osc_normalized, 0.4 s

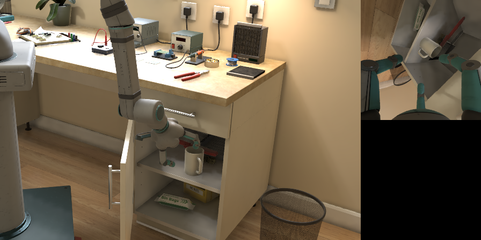R 651 35 529, 50 46 -73, 54 50 68, 105, tips 0 -62 178, 54 31 178, -54 31 179. Camera 233 -1440 1267, 25 89 -37, 97 -25 5

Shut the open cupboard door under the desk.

[-0.337, 0.006, 0.437, -0.114, 0.163, -0.312, -0.14, 0.000, 0.000, 0.000, 0.000, 0.000, 0.000, 0.000, 0.000, 0.000]
